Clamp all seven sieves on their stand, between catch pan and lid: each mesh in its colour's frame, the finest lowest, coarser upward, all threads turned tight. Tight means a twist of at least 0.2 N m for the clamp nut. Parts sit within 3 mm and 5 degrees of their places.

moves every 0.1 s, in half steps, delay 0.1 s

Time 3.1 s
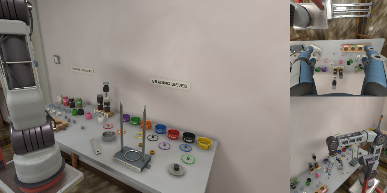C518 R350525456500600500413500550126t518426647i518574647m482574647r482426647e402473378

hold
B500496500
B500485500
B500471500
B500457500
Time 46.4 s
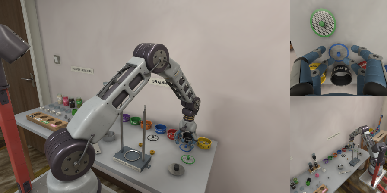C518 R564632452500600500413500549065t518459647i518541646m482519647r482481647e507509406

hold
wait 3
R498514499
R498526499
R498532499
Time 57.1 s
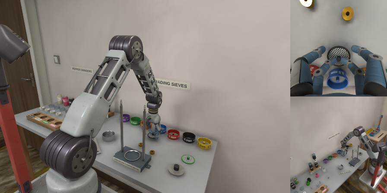C518 R517632476500600500413500549065t518459647i518541646m482511647r482489647e482502419

R557466498
R579482495
R595494495
R607500495
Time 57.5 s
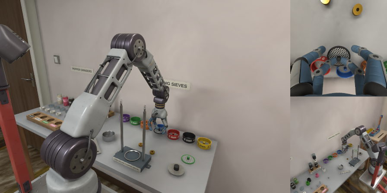C518 R528624475500600500413500548065t518459647i518541646m482511647r482489647e486502416

R610502494
R610500494
R607500495
R601500493
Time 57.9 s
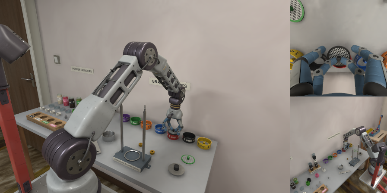C518 R551624474500600500413500549065t518459647i518541646m482511647r482489647e498510416

R594502494
R572500495
R548500497
R522500499
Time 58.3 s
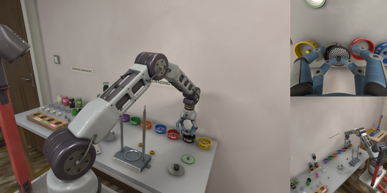C518 R570624472500600500413500549065t518459647i518541646m482511647r482489647e509519415

hold
hold
hold
hold
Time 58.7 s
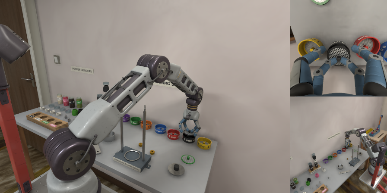C518 R573624472500600500413500549065t518459647i518541646m482511647r482489647e510520415

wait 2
R502510501
R503520502
R502526501
R500522500
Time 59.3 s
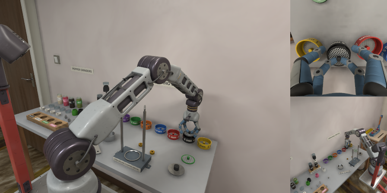C518 R573627472500600500413500549065t518459647i518541646m482511647r482489647e511522416

R499522502
R501524503
R500524500
R500520500
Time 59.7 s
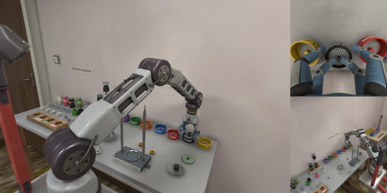C518 R573632473500600500413500549065t518459647i518541646m482511647r482489647e512524417

R500512500
hold
hold
hold
Rm500511500r500489500
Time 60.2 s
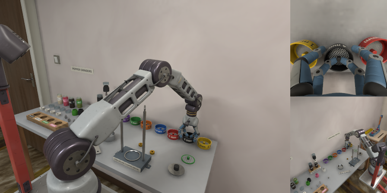C518 R573634473500600500413500549065t518459647i518541646m482511647r482489647e512525418

Rm500509499r500491499
Rm500508498r500492498
Rm500505500r500495500
Rm500501501r500499501
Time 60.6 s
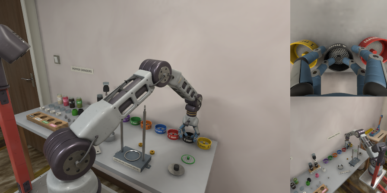C518 R573634473500600500413500549065t518459647i518541646m482519646r482481646e512525418

hold
Rm500499502r500501502
Rm500498502r500502502
Rm500497501r500503501
Rm500498500r500503500
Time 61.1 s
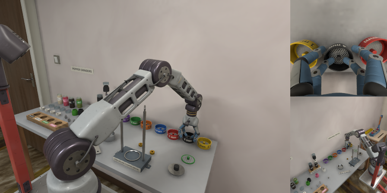C518 R573634473500600500413500549065t518459647i518541646m482519648r482481648e512525418

Rm500500499r500501499
Rm500501499r500499499
R500498500m500502499r500498499
R500482500r500498499
R501468498
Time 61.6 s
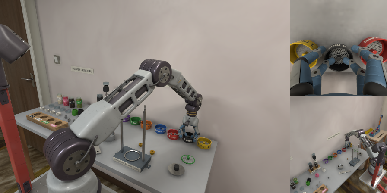C518 R573634473500600500413500549065t518459647i518541646m482519647r482482647e512525418

R498464492
R495472481r500499500
R488482456
R483492430
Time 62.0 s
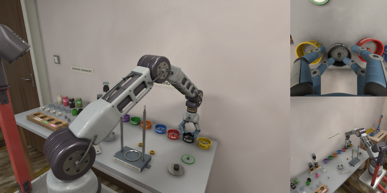C518 R573627470500600500413500549065t518459647i518541646m482519647r482481647e511521415

R478498406
R473504394
R471506391
R472508392
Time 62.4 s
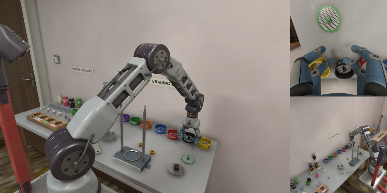C518 R567627450500600501413500549065t518459647i518541646m482519647r482481647e508510405

R476510398
R477514408
R482518434
R490518462
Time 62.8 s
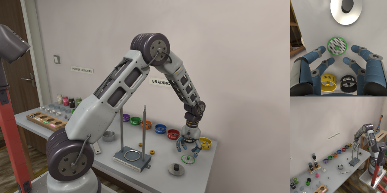C518 R562630429500600501413500549065t518459647i518541646m482519647r482481647e506501395

R497512485
hold
hold
R499500502
hold
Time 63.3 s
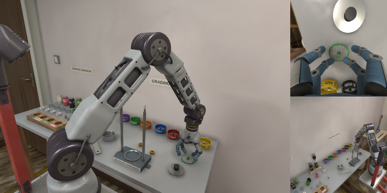C518 R561632426500600500413500549065t518459647i518541646m482519647r482481647e506501393

hold
hold
R498514499
R497528501
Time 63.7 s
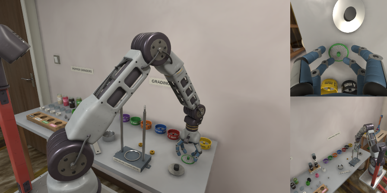C518 R561632426500600500413500549065t518459647i518541646m482519647r482481647e506501393

R497532501
R498526499
R498516499
hold
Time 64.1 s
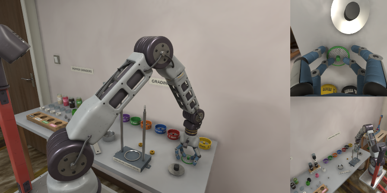C518 R561638426500600500413500549065t518459647i518541646m482519647r482481647e508503395

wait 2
Rm500491500r500509500
Rm500487498r500512498
Rm500487497r500513498
Rm500490497r500511497
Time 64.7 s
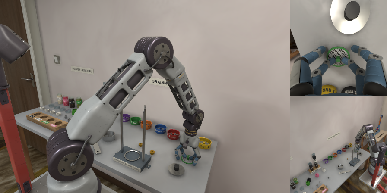C518 R561638426500600500413500549065t518459647i518541646m482513647r482487647e509504395

Rm500485494r500514495
Rm500484494r500514495
hold
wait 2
R500484500
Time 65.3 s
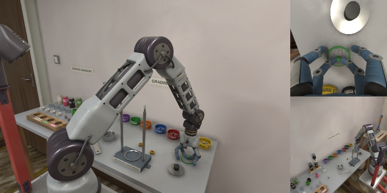C518 R561638426500600500413500549065t518459647i518541646m482511647r482488647e509504395

R499466502
R496450507
R489446515
R479452529
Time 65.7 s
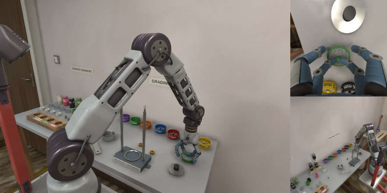C518 R560632427500600500413500549065t518459647i518541646m482511647r482488647e506501393

R468466544
R453482561
R441492574
R436498583
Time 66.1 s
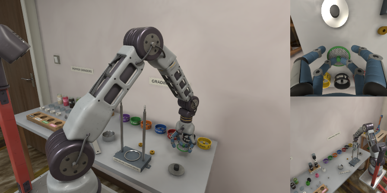C518 R554624436500600500413500549065t518459647i518541646m482511647r482488647e499497396

R435500585
R435500585
R435500585
R435500585
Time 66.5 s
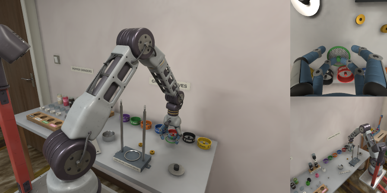C518 R540624453500600500413500549065t518459647i518541646m482511647r482488647e492497404

R433500584
R433500584
R435500585
R435500585
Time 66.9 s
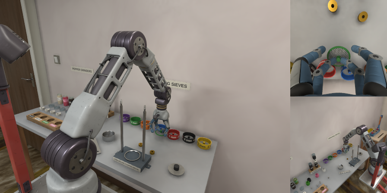C518 R526624471500600500413500549065t518459647i518541646m482511647r482488647e485500414

R435500585
R435500585
R433500584
R433500584
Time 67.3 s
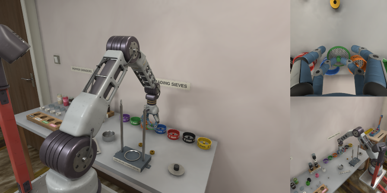C518 R512624489500600500413500549065t518459647i518541646m482511647r482488647e478504423

R435500585
R435500585
R436500583
R439500578
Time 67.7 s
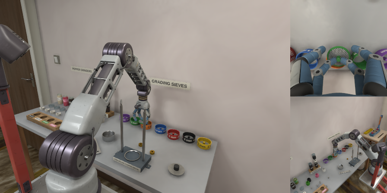C518 R498624508500600500413500549065t518459647i518541646m482511647r482488647e471511433

R446500570
R457500554
R472500537
R486500520
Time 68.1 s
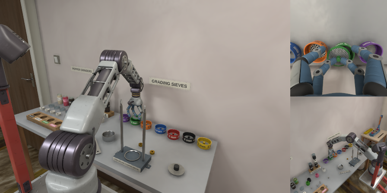C518 R487624522500600500413500549065t518459647i518541646m482511647r482488647e466519441

hold
hold
hold
hold
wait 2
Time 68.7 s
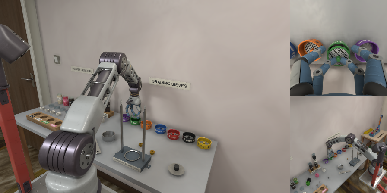C518 R485624525500600500413500549065t518459647i518541646m482511647r482488647e465521442

R500510500
R502522501
R502526501
R500522500
R500522500
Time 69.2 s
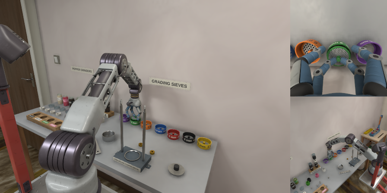C518 R485627525500600500413500549065t518459647i518541646m482511647r482488647e465522443

R499524502
R500524500
R500520500
R500512500
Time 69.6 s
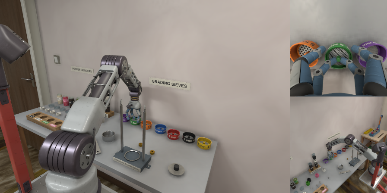C518 R485632525500600500413500549065t518459647i518541646m482511647r482488647e466525445

hold
R500500500
hold
Rm500506500r500494500
Rm500509499r500490499
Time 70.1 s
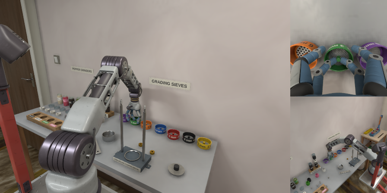C518 R485634525500600500413500549065t518459647i518541646m482511647r482488647e466525445

Rr500492498
Rm500509499r500493499
Rm500503500r500498500
Rr500501501
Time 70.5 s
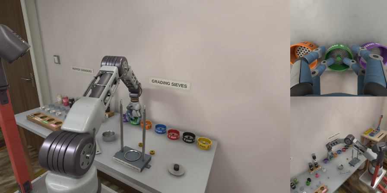C518 R485634525500600500413500549065t518459647i518541646m482520646r482479646e466525445

Rm500498502r500503502
Rm500499501r500502501
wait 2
R500486500
R500470500
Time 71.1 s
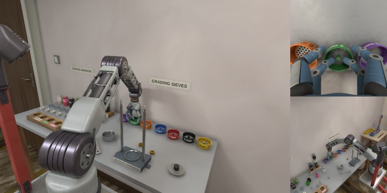C518 R485634525500600500413500549065t518459647i518541646m482519647r482481647e466525445

R500462500
R500468500r500499499
R500480500
hold
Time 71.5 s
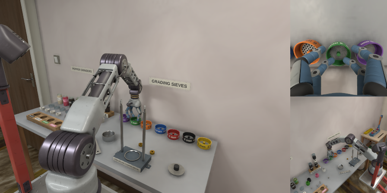C518 R485627525500600500413500549065t518459647i518541646m482519647r482481647e465522443

hold
hold
R490500485500510500500t500504500i500497500m500518500r500483500
R476498465500522500500t500501500i500500501m500521500r500479500
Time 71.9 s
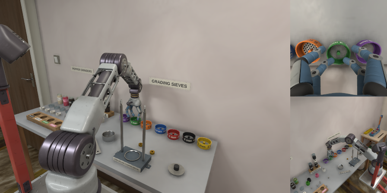C518 R485626525500600500413500549065t518459647i518541646m482520647r482480646e465522443

R460496445500536500500t500496500i500504500m500521499r500479500
R450496427499550502500t500491500i500508500m500515499r500484500
R441494415499558502500t500491500i500508500m500511500r500489500
R436494410498560499500r500494500
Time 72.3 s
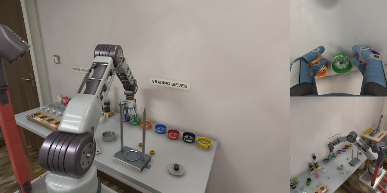C518 R476626512500600501431499573074t518455647i518545647m482544647r482455647e461512437

R435496409498562499500t500498500m500503500
R436496407498562499500
R436496407499562502500
R436496410499562502500
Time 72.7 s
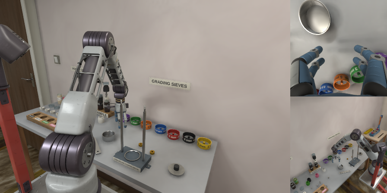C518 R462625493501600500470500595081t518451647i518548647m482549647r482452647e454500426

R442500416499558502500
R448504426498550499500
R464510447498536499500
R479514469499522502500
